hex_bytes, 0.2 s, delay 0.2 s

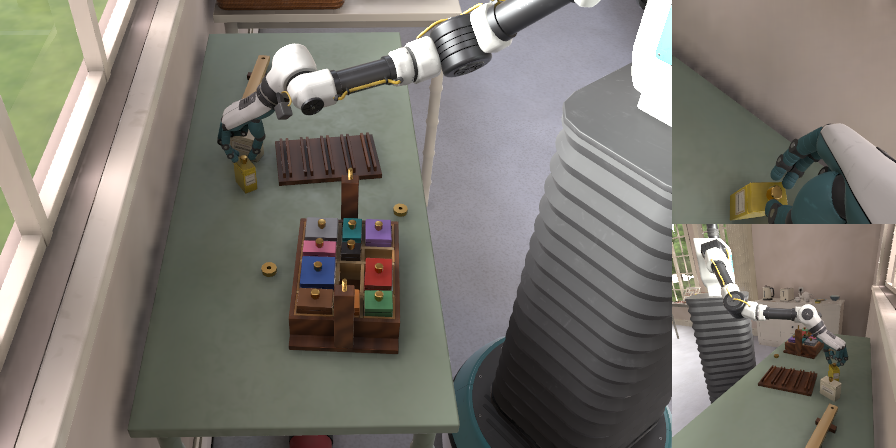R -188 945 1169, -4 100 -1, -100 -4 -2, 18, tips 15 30 124, 24 63 125, 6 63 126, -10 41 66, -21 39 60. Base. Camera 1030, 0 70 71, 100 0 0

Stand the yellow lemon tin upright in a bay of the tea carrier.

800800800800800800F157FD80D8008007DF8018007D7800800800800800800800800800800
